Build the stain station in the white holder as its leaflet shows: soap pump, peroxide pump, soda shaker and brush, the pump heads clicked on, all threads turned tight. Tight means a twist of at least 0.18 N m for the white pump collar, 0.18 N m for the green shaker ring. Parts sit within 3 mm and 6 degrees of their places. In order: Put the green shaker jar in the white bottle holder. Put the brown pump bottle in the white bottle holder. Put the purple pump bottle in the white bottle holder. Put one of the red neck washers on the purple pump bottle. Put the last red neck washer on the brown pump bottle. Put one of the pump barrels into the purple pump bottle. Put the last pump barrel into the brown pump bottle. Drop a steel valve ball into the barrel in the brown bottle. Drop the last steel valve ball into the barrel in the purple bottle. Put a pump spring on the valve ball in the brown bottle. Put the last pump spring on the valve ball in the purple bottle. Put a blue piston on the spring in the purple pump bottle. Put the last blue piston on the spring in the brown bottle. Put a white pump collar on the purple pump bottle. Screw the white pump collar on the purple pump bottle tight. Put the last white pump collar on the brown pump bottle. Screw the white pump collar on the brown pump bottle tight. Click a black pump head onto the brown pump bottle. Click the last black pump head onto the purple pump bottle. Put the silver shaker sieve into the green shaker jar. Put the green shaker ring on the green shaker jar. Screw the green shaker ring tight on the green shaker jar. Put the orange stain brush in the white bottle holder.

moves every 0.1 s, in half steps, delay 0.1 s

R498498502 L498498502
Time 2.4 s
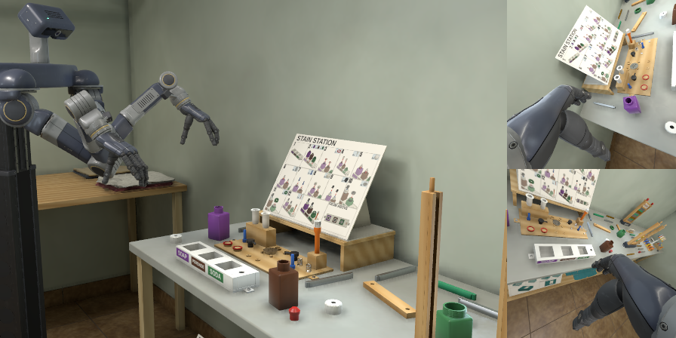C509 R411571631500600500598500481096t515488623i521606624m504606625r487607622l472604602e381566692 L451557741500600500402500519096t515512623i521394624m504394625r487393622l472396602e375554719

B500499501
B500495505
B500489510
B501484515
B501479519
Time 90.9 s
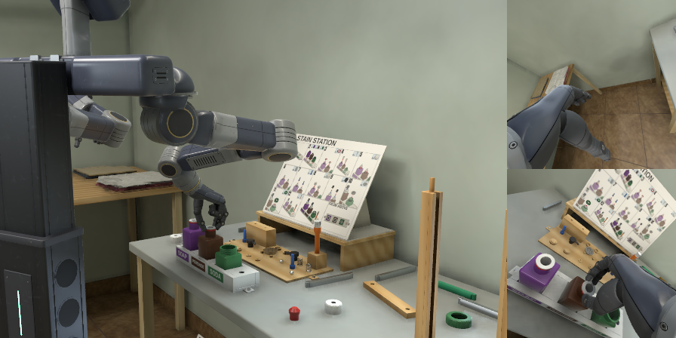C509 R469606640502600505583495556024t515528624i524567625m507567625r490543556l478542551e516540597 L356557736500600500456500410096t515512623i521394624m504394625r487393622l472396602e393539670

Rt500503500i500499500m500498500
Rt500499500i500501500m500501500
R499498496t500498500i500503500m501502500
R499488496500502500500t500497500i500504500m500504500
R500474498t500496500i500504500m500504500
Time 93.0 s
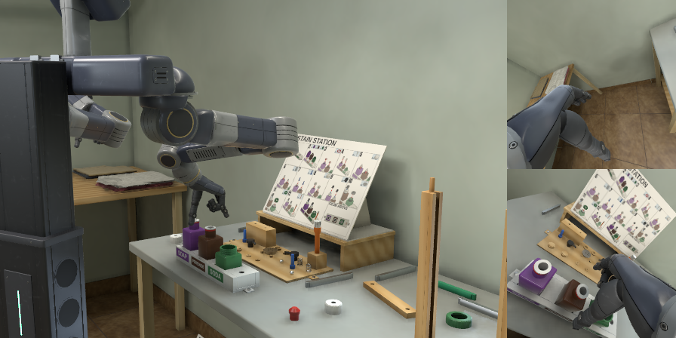C509 R469600640503600505583495556071t515488623i515605624m506543578r490540566l479539559e517538597 L356557736500600500456500410096t515512623i521394624m504394625r487393622l472396602e393539670

R504500497t500504501i500492501
R521508491500506500500t500511501i500484500e512492484
R542518484500514502500t500513501i500484497
R556524480500518502500t500512499i500486489
R564528477500520502500t500511493i501487484
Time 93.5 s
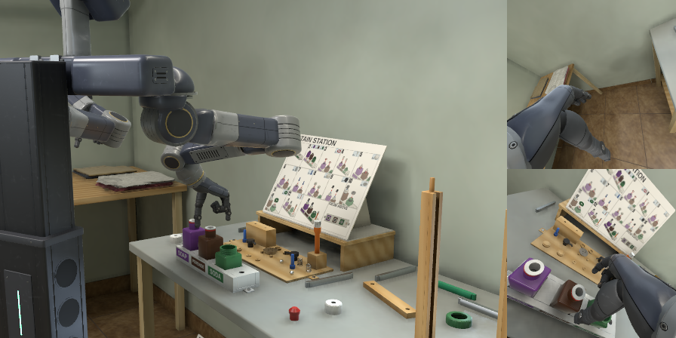C509 R475603638502600504586496550051t515499624i515588623m507543575r490540566l479539560e521537590 L356557736500600500456500410096t515512623i521394624m504394625r487393622l472396602e393539670

R566528479500522502500t500512486i501489487e521502447
R566528479498522502500t500511484i501490493e516500451
R566528477498522500500t501510488i501491498e516500451
R566528477498522500500t501512494i500495499e512498456
R564528479498520500500t501510498i500495500
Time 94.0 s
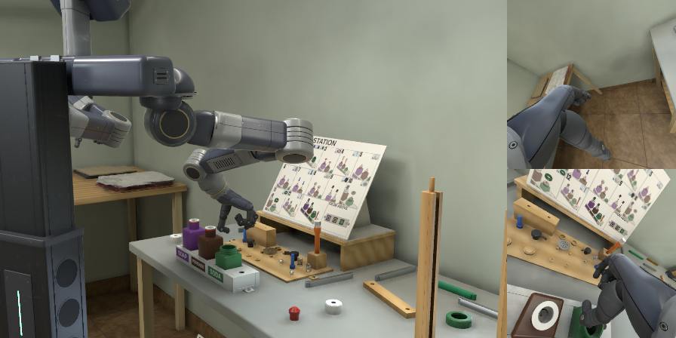C509 R492610633501600503594498534027t516516608i517572608m507543575r490540566l479539560e525538578 L356557736500600500456500410096t515512623i521394624m504394625r487393622l472396602e393539671

R566526479500520500500t500505500i500499500
R566528477500522500500t500499499i501497499m500500498r500500499l500500499
R564528477498522502500t500499500i500497500m499500500r500500501l500500501e503504465
R564528479498520502500t501502500l500500501e502500471
R564530479498520500500i500499501r500500501l500500501e502502473
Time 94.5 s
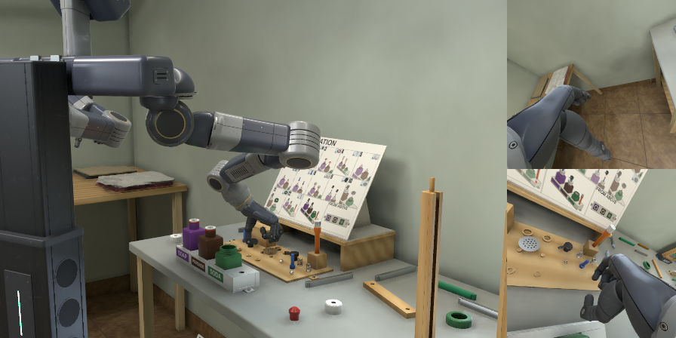C509 R510618628500600502599499514017t517523606i518567607m506543574r490540565l479539559e528539567 L356557736500600500456500410096t515512623i521394624m504394625r487393622l472396602e393539671

R562534480498522500500t501504500e501508478
R558536480500520500500t500501499i500497499m500501499r500500499l500500499
R546536484500514500500t500502500i500499500m500501500
R531534488500510500500i500498499
R513520494i500501500
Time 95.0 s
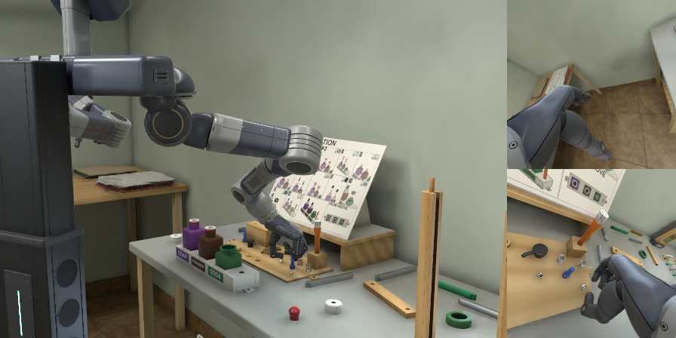C509 R527629623500600500600500496012t517527606i518565608m506544574r490540566l479539559e527542560 L356557736500600500456500410096t515512623i521394624m504394625r487393622l472396602e393539670

R502506498500502498500
hold
hold
hold
hold
R498498500
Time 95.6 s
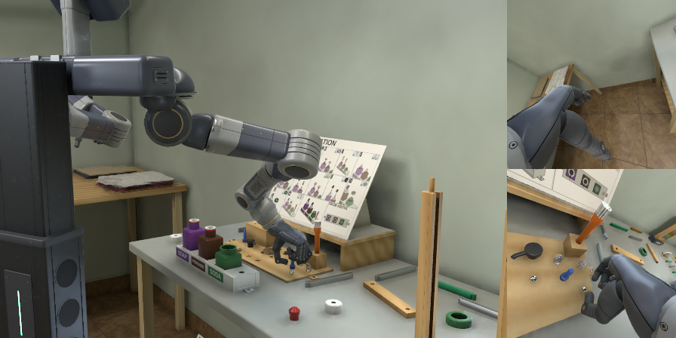C509 R528631623500600500600500494011t517528606i518566607m506544574r490540566l479539559e527543560 L356557736500600500456500410096t515512623i521394624m504394625r487393622l472396602e393539670

hold
hold
hold
R500514498
R500530498e495516511
R500534498e495516511
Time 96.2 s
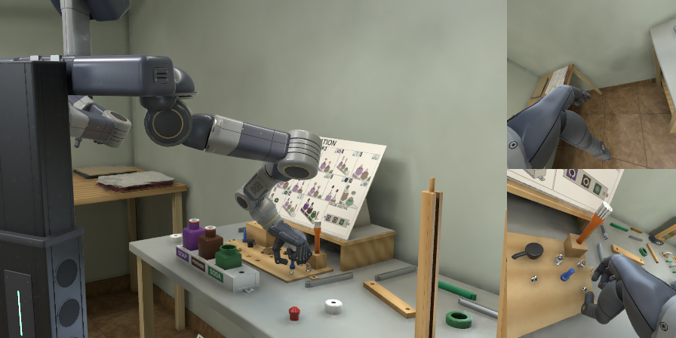C509 R528633623500600500600500494012t517528606i518566607m506544574r490540566l479539559e527545561 L356557736500600500456500410096t515512623i521394624m504394625r487393622l472396602e393539670

R498528498e495514509
R498514498
hold
hold
R500502498t500504500i500496500
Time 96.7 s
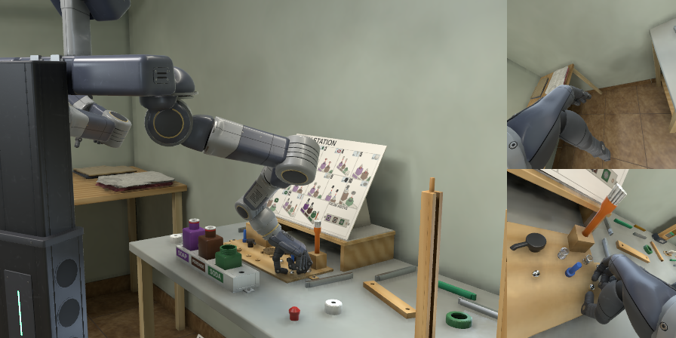C509 R528638623500600500600500494012t517528606i518566607m506544574r490540566l479539559e526547562 L356557736500600500456500410096t515512623i521394624m504394625r487393622l472396602e393539670

R500506498t500505500i500495500
hold
Ri500495500
Ri500495500
Rt500501500
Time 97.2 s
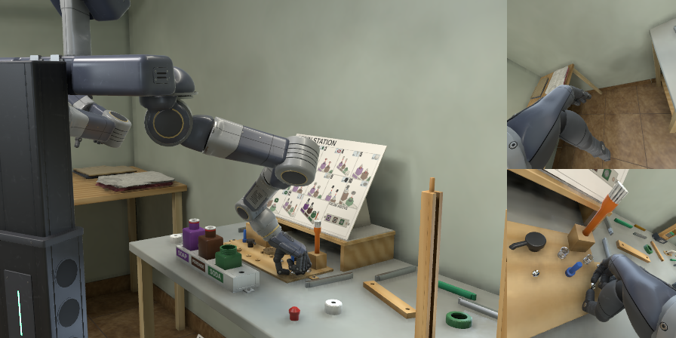C509 R528638623501600500600499494004t517533606i518560607m506544574r490540566l479539559e526547562 L356557736500600500456500410096t515512623i521394624m504394625r487393622l472396602e393539670

R498502498t500502500i500495500
Rt500499500i500499500
Rt500500499m500500499r500500499l500500499
R496498499t500501499i500498499m500500498r500500498l500500498
R496480499i500498500m500500497
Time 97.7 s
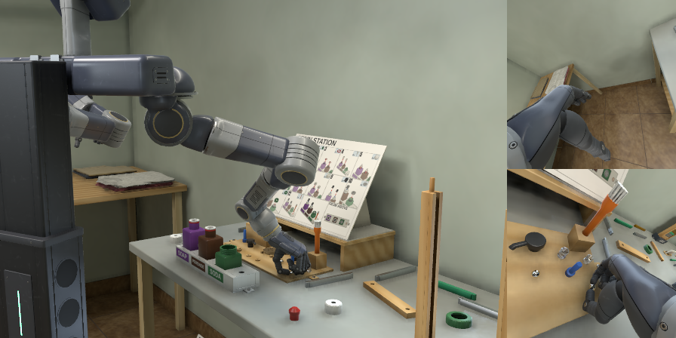C509 R528638623500600500600500494003t517533606i518558608m506544573r490540565l478539558e526547562 L356557736500600500456500410096t515512623i521394624m504394625r487393622l472396602e393539670

R492458501500498500500r500501498
R474436505500492500500l501501499e510466501
R453424512500484500500m500500499e511458509
R436430519500480500500e507470519
R424440522500476500500e502478532
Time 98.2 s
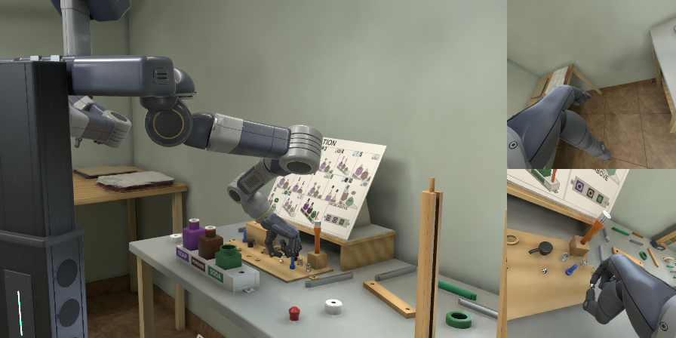C509 R519622625500600500600500504002t517534606i518558608m506544571r490541563l479540557e528539563 L356557736500600500456500410096t515512623i521394624m504394625r487393622l472396602e393539670

R417450525500474500500e500484542
R413456526500472500500e496490549
R411460526500470500500e491498554
R411464526500470500500e488498560
R409466526500470502500e481498567
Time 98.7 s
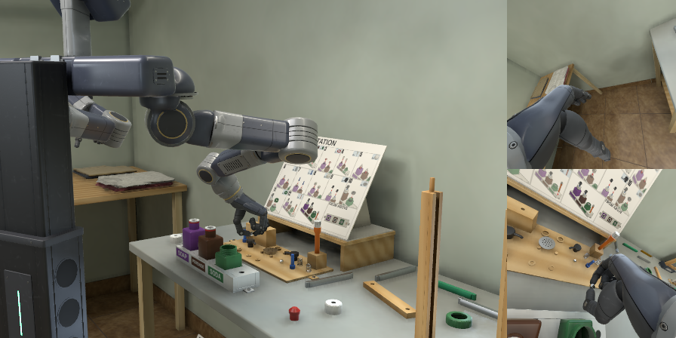C509 R495610633501600501595499531002t517534606i518558608m506544570r490541563l479540557e526537576 L356557736500600500456500410096t515512623i521394624m504394625r487393622l472396602e393539670

R409468526500470500500e479498569
R411472526500472500500e473504570
R414478524500472500500e469504569
R434494517500478500500e475506552
R457508512500486502500e480510531
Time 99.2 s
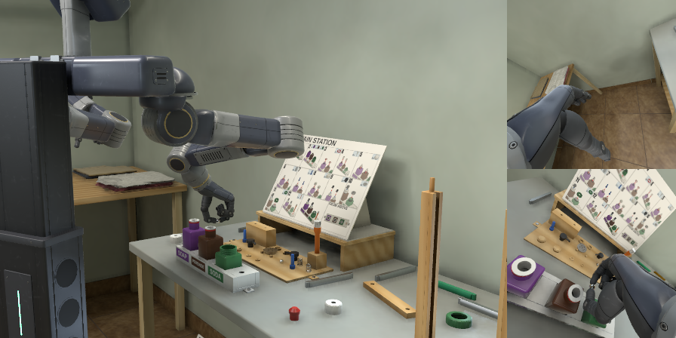C509 R472604639501600500584499554002t517534606i518558608m506544570r490541563l479540557e519537594 L356557736500600500456500410096t515512623i521394624m504394625r487393622l472396602e393539670

R480510505
hold
hold
hold
hold
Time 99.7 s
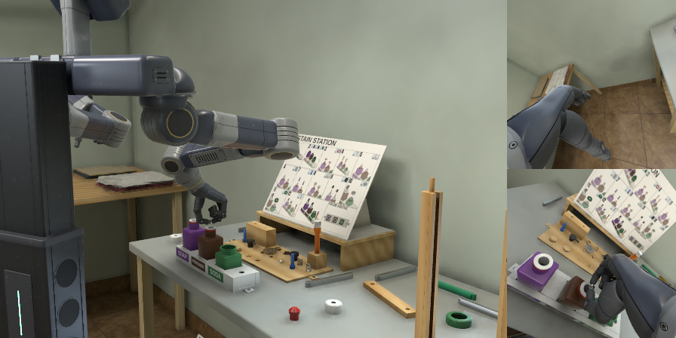C509 R470606640500600500583500556002t517534606i518558608m506544570r490541563l479540557e518538596 L356557736500600500456500410096t515512623i521394624m504394625r487393622l472396602e393539670

hold
R500504498
R500510498
R500510498
R500508498
hold
